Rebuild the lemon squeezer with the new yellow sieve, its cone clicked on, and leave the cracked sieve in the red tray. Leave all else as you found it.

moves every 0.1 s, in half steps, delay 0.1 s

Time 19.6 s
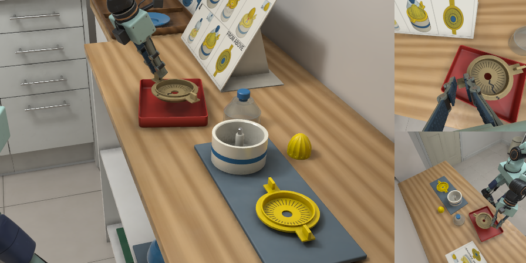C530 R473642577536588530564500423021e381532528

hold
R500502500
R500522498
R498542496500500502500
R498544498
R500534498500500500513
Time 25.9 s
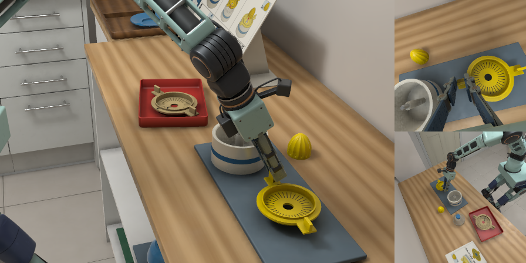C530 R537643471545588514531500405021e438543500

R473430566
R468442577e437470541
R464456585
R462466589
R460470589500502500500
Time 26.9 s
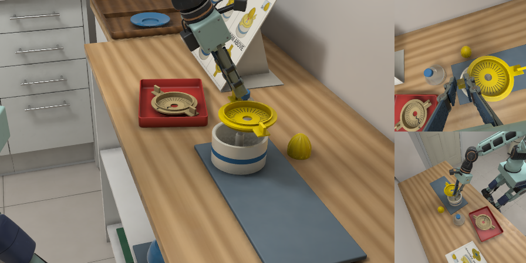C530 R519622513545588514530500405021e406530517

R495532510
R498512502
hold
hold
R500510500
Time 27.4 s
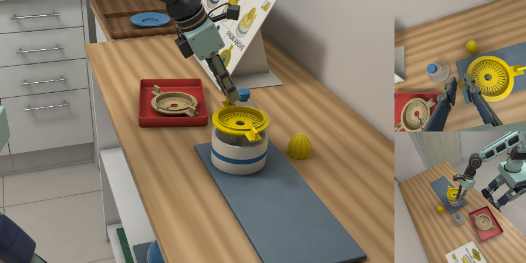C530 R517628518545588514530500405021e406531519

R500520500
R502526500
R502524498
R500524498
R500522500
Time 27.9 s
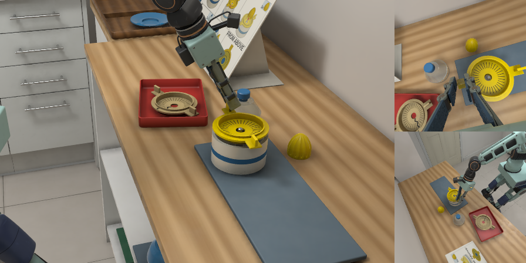C530 R517633517545588514530500405021e408533519

R500512500
hold
hold
R500504500500500500513
hold
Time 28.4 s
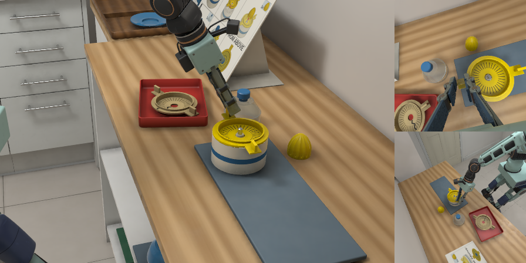C530 R517636517545588514530500405021e409533519

R500502502
hold
R502494500
R506470500
R516450497
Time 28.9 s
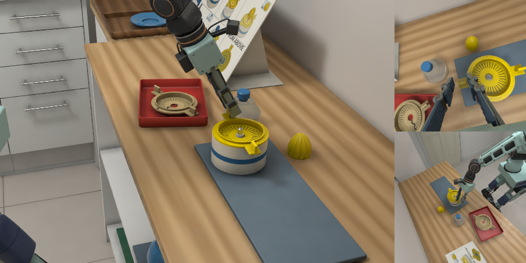C530 R517636517545588514530500405034e409533519

R547468490500506500500
R581502486500512502540
R595530485500512502500
R593538483500512500500
R589538481500512498500
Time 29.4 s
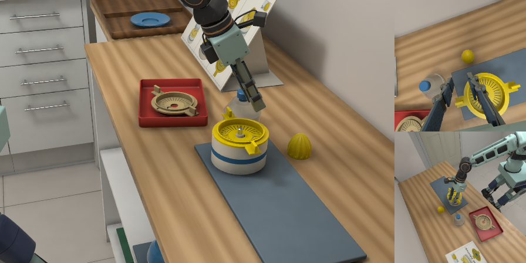C530 R533632515545589511524500403042e420541522

R585538484500510498500
R571532487500508498500
R551526490502506498500
R528512496
hold
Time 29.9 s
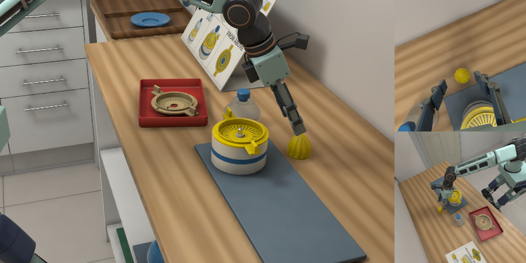C530 R553641511545589507515500401074e437558521

hold
hold
R514520501
R526540502500502498500
R520552501
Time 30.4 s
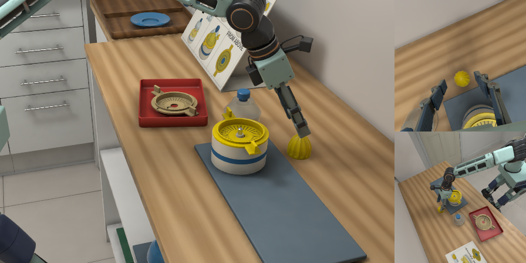C530 R555642511546588507515500401074e439559520

R506548502
R500544500
R500540500
R500524500
R500506500
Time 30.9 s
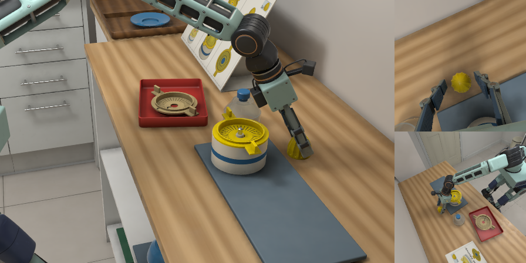C530 R558655511547588506514500401074e443566521

hold
R500500500500500500460
R500500500500500500460
R500500500500500500460
R500500500500500500460
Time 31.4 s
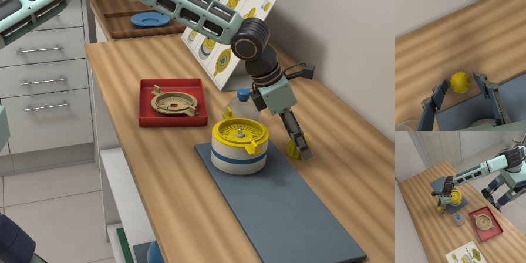C530 R558656511547588506514500401065e443567521

R500500500500500500460
R500500500500500500490
R500500500500500500490
R500500500500500500490
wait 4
R498466500
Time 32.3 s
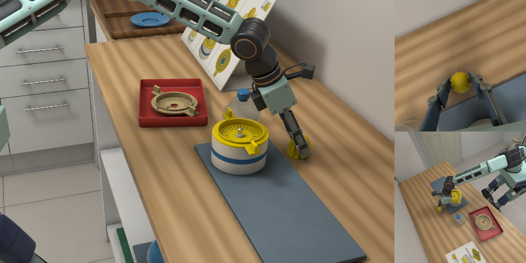C530 R558656511547588506514500401052e443567521

R494432498
R477412494
R461414489e458446505
R445420482e446440508
R430430477e436432503
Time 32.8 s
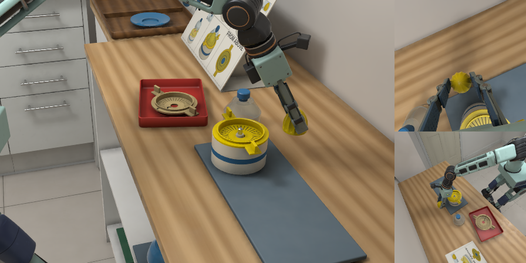C530 R552637510548588507514500401052e437557521

R420442472
R414452470
R410466471498500502500
R412484470
R434514479
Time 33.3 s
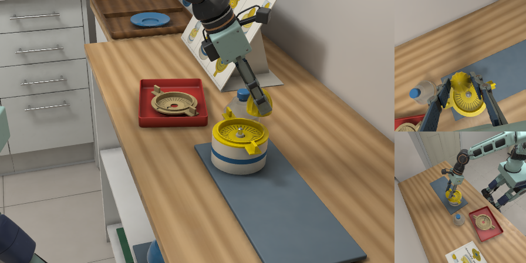C530 R529624502548588507514500401052e417538519

R465538487
R488534495
R496514498
hold
hold
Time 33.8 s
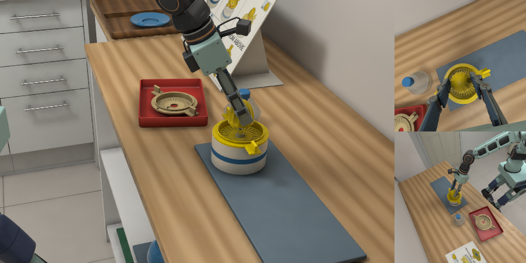C530 R522630499547588506514499401052e412533518

R500514500
R500526500
R502532498
R500528498
R500518500
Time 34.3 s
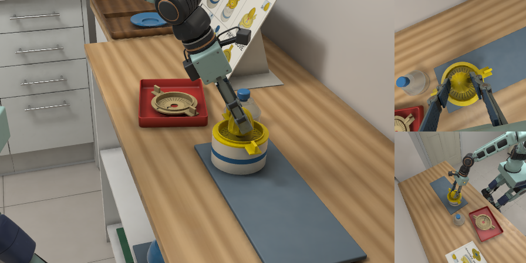C530 R522635499547588506514499401052e414535518

hold
hold
hold
R502508500
R504518500
R504524502
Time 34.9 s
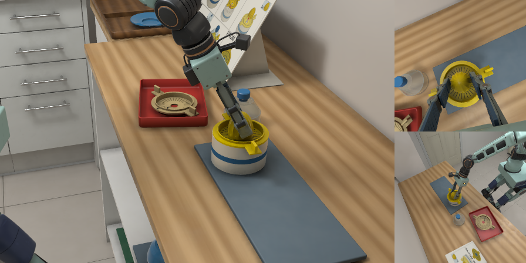C530 R522637499547588506514499401052e415535518

R506532502
R506532502
hold
hold
R502518500
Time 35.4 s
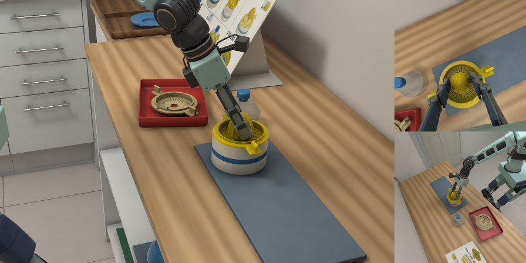C530 R522638499548587506513499401052e416536518

R500508500
R498500500
R496492500
R496490500
hold
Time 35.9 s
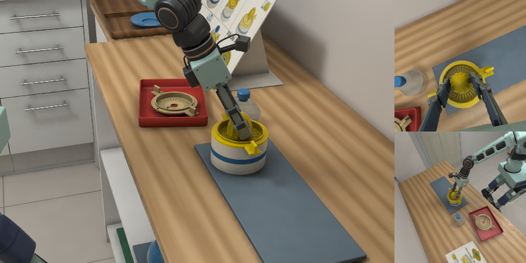C530 R522638499547588506514499401051e415535518

hold
hold
hold
R500498500
R500502500500500498511
hold
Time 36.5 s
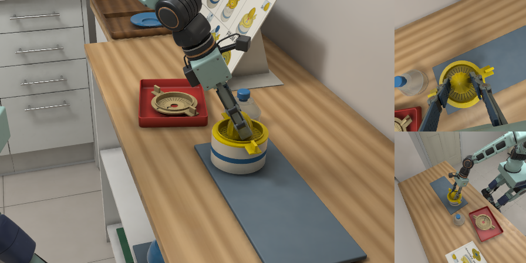C530 R522638499547588506514499401051e415535518

R496500498
hold
R498496500
R500466500
R500432504
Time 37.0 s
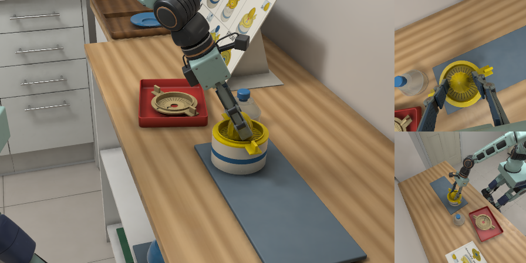C530 R522636499547588506514499401063e415535517

R499414520
R501416542
R505452572e479514536
R507492596500500502503
R506522608
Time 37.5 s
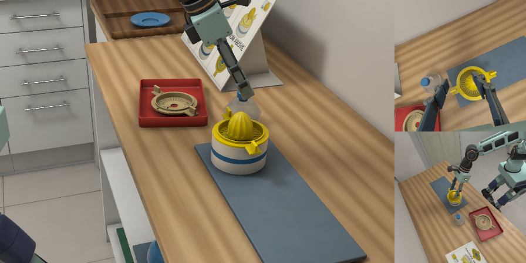C530 R522618511547588506514499401063e407533521

R506536608
R505540602
R505542600
R504534580
R502526560
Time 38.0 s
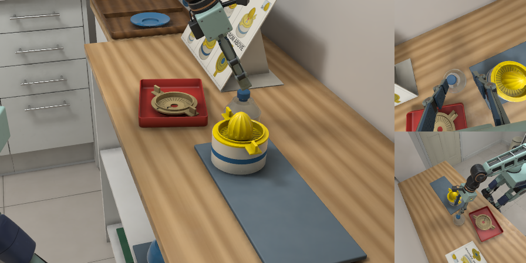C530 R524628539546588506514499401066e406545534

R502514532
R501504512
R500498500
hold
hold
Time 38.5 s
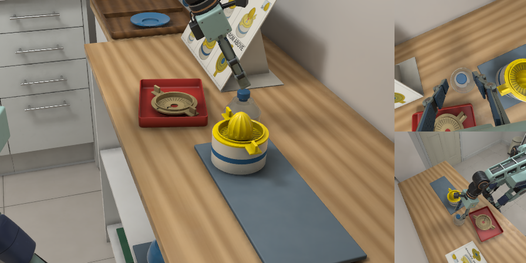C530 R524630545547588506514500401066e406549538

hold
R510522499
R518544501
R516552501
R506544500
R498524500
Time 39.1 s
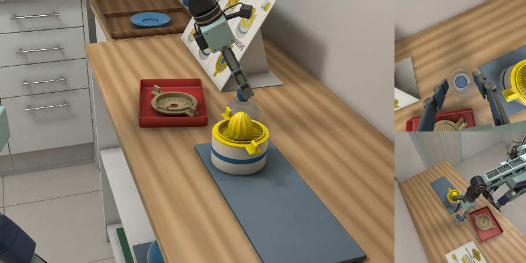C530 R527638545547588506514500401066e410552539

R498506500
hold
R500500500500500502460
R500500500500500502460
R502500500500500500460
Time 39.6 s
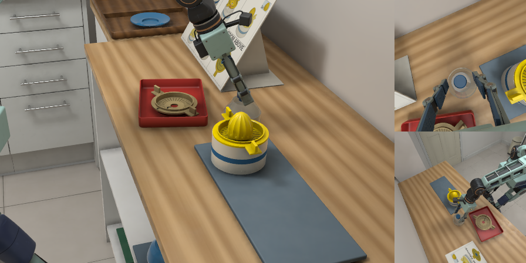C530 R527641545546588507514500401064e411553539

R500500500500500500460
R500500500500500500460
hold
hold
hold
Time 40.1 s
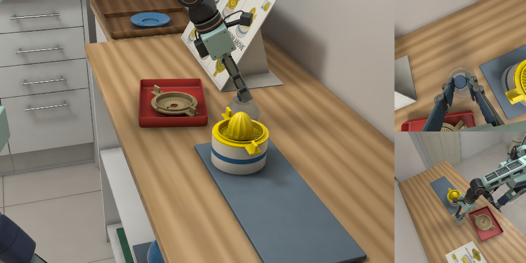C530 R527641545546588507514500401031e411553539

hold
hold
R500468498
R498432496
R495410484
R492410471
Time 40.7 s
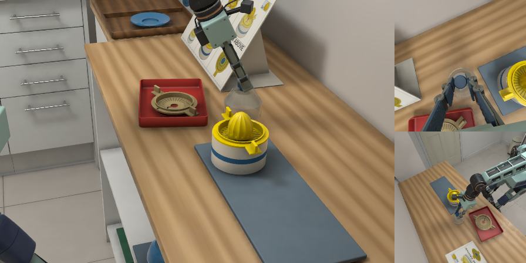C530 R526631544546588507514500401030e410550538

R488416453
R485424437
R482438425
R480448417
R477458411
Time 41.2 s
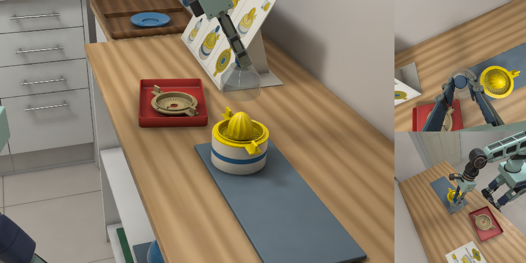C530 R523611528546588507514500401030e404538529

R477464407
R479472405
R479480407
R482500425
R486516449
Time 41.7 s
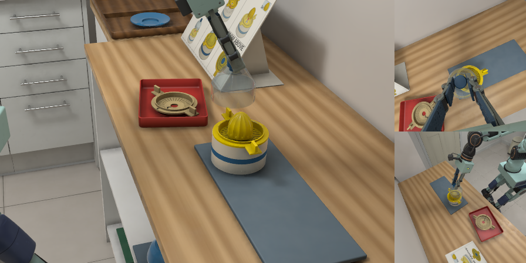C530 R517603503547588507514500401030e400527516

R494516474
R497506492
hold
hold
R520516503
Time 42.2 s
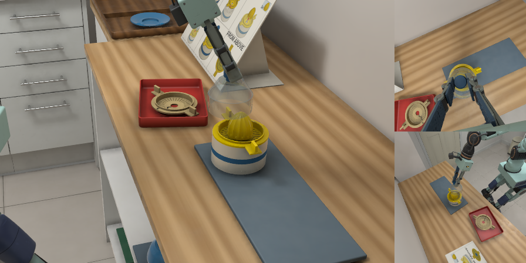C530 R515606498546588506514500401030e400526513

R538534505
R534548503
R516546501
R504542500
R500538500
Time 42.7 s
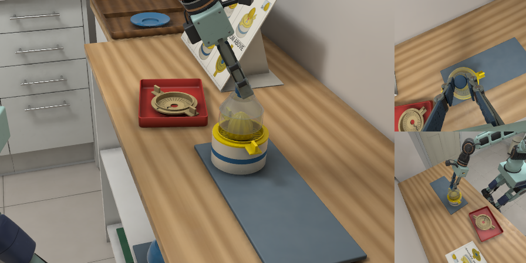C530 R522616499546589506514500401030e408530515

R500534502e509510509
R498526500
R498516500
hold
R500504500
